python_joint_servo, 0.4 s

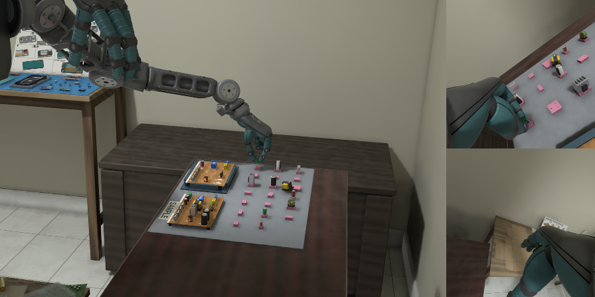R joints 98 24 -70 82 -117 93 -127, 633 -71 507, 0 0 -100, 100 0 0, 96, tips 15 -12 123, 21 106 124, 4 106 125, -13 107 122. L joints -23 49 40 59 72 -45 -32, 285 814 32, 0 0 -100, -89 -45 0, 0, tips 15 -37 124, 16 -57 125, 7 -43 70, -10 -40 62. Torso joints 443. Base. Camera 1262 -611 682, -58 74 -34, 78 62 2
right.servo_j([1.702, 0.413, -1.223, 1.438, -2.051, 1.622, -2.212])
right.gripper.move(0.096)
right.move_thumb(0.015, -0.012, 0.123)
right.move_index(0.021, 0.106, 0.124)
right.move_middle(0.004, 0.106, 0.125)
right.move_ring(-0.013, 0.107, 0.122)
left.servo_j([-0.407, 0.847, 0.691, 1.030, 1.260, -0.792, -0.561])
left.gripper.move(0.000)
left.move_thumb(0.015, -0.037, 0.124)
left.move_index(0.016, -0.057, 0.125)
left.move_middle(0.007, -0.043, 0.070)
left.move_ring(-0.010, -0.040, 0.062)
torso.move(0.443)
base.move(0.000, 0.000, 0.000)

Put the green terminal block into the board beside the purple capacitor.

left.servo_j([-0.760, 0.631, 0.898, 1.470, 1.180, -0.791, -0.369])
left.move_thumb(0.016, -0.045, 0.121)
left.move_index(0.017, -0.049, 0.122)
left.move_middle(0.007, -0.044, 0.066)
left.move_ring(-0.010, -0.040, 0.058)
